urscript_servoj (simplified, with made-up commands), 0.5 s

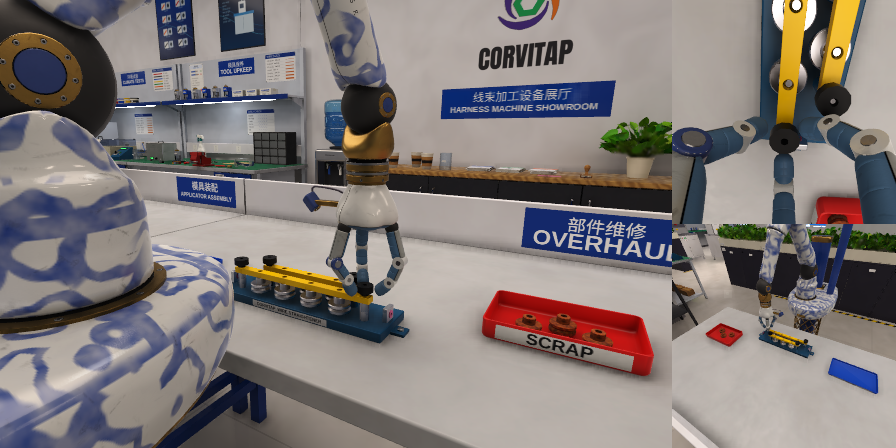R joints 17 29 -1 127 1 24 6, 405 -112 895, 0 0 -100, 90 -43 0, 31, tips 0 -24 146, 20 12 146, -20 11 146. Torso joints 590. Base. Camera -94 -361 1111, 84 50 -22, 52 -86 0
servoj([0.3030, 0.5081, -0.0149, 2.2115, 0.0232, 0.4185, 0.1097])
rq_move(200)
set_thumb([0.000, -0.024, 0.146])
set_index([0.020, 0.012, 0.146])
set_middle([-0.020, 0.011, 0.146])
set_torso([0.590])
set_base([0.000, 0.000, 0.0000])

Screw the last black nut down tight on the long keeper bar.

servoj([0.5578, 0.5275, 0.2758, 2.2076, -0.3181, 0.4417, -0.7570])
set_thumb([0.000, -0.023, 0.145])
set_index([0.019, 0.012, 0.146])
set_middle([-0.020, 0.012, 0.147])
set_base([0.000, 0.000, -0.0001])
